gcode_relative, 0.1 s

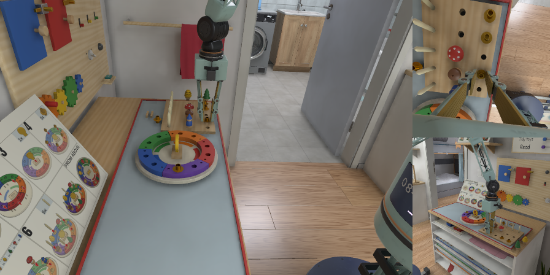R 585 -563 50, 0 0 -100, -100 0 0, 29. Base. Camera 669 435 557, -7 -85 -52, -100 5 6

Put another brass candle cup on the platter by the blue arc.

G91 G1 X0.0 Y0.0 Z0.0 A0.0 B0.0 C0.0 S9.6
